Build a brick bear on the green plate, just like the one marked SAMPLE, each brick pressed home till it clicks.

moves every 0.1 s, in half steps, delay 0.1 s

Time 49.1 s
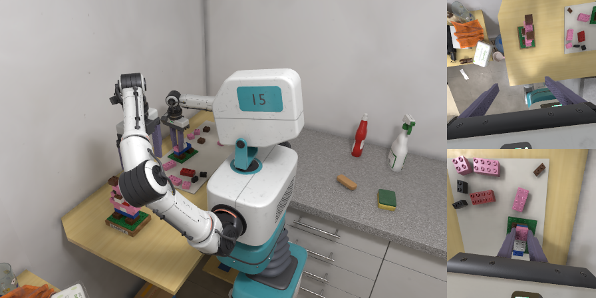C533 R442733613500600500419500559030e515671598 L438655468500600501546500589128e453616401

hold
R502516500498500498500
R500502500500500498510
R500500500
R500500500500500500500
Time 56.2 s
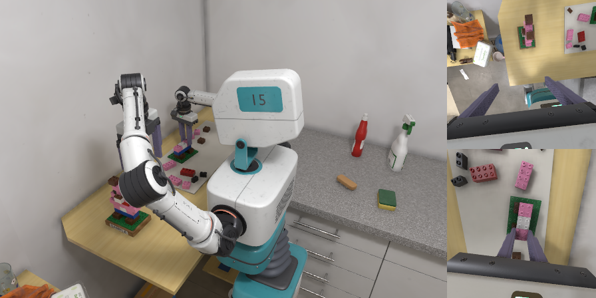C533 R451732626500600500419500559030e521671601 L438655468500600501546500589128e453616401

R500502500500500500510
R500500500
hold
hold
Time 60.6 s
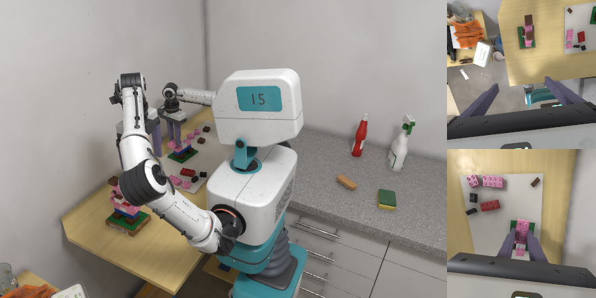C533 R441721610500600499420500560030e513666596 L437655469500600500546500589128e453616401

R507526516
R502510504502500500500
hold
R500500500
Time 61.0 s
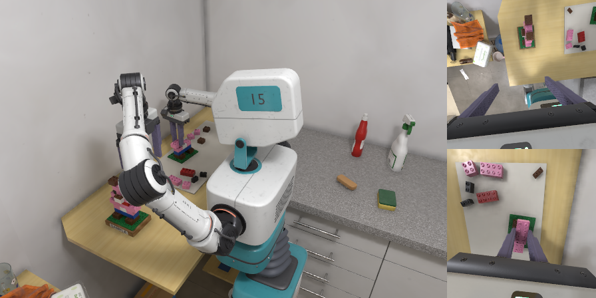C533 R443725614500600500419500559030e515668598 L437655469500600500546500589128e453616401

hold
R500502500
R500506498
R500508500
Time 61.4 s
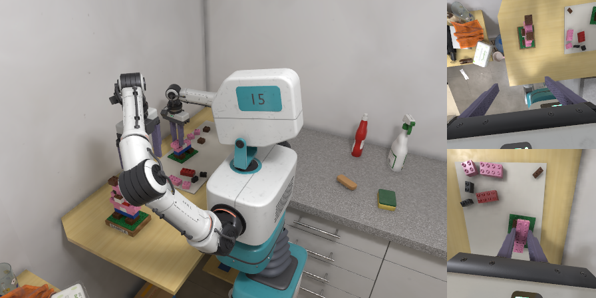C533 R443725614500600500419500559030e516668598 L437655469500600500546500589128e453616401

R500508500
R500508500e500496500
R500512500
R502528502498500498500
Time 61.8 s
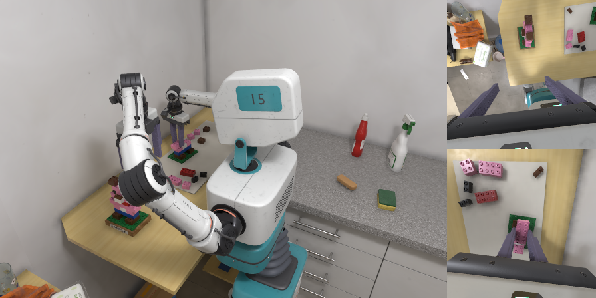C533 R443727614500600500419500559030e516668598 L437655469500600500546500589128e453616401

R506546502496500496500
R506544502
R506544502496500496500
hold
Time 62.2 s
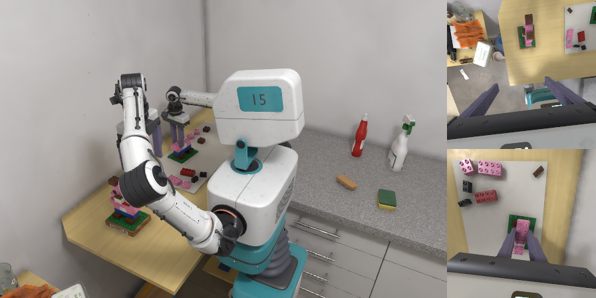C533 R443728614500600500419500559030e515668598 L438655468500600501546500589128e453616401

hold
R502522502498500498500
R500504500500500498510
R500500500
hold
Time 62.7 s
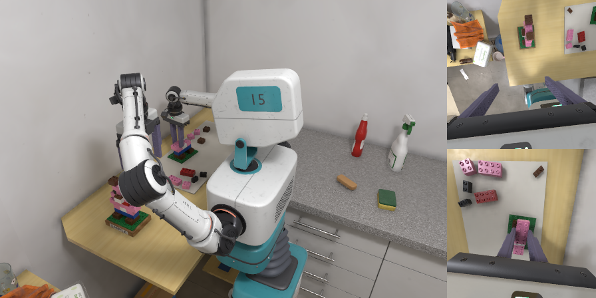C533 R443727614500600500419500559030e516668598 L437655469500600500546500589128e453616401

R500500500
hold
hold
R500494500
R500472496500498500500
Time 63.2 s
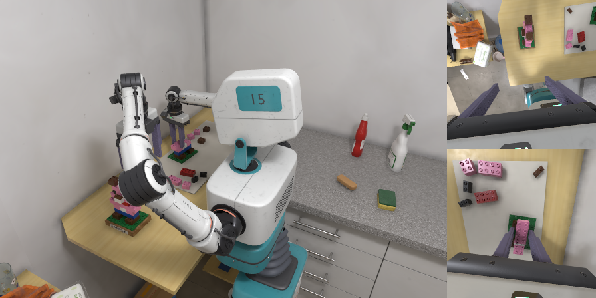C533 R443727614501600500419501559040e515668598 L437655469500600500546500589128e453616401

R499452484500490502507
R500462442500458500500
R500484402500424500500
R500504392500408500500
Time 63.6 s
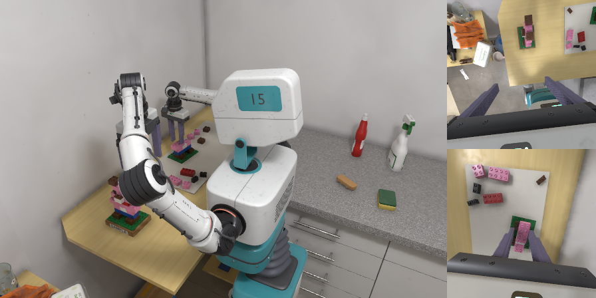C533 R443720608500600500412500547040e516665597 L437655469500600500546500589128e453616401

R500514398500404500500
R502524402498404498500e494504498
R502528402498404498500e488506496
R500534400498404500500e480512493
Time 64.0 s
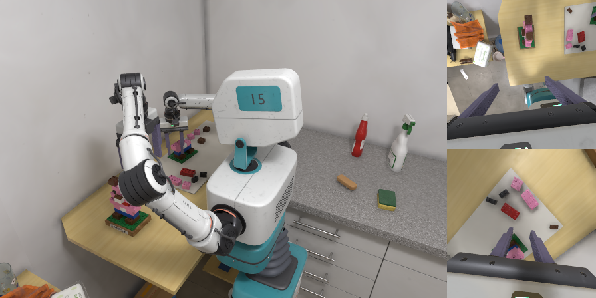C533 R443723585500600501403500477047e516666598 L437655469500600500546500589128e453616401

R500544404498408500500e474516491
R501550428498432500500
R500552458498460500500
R501532482498482500500
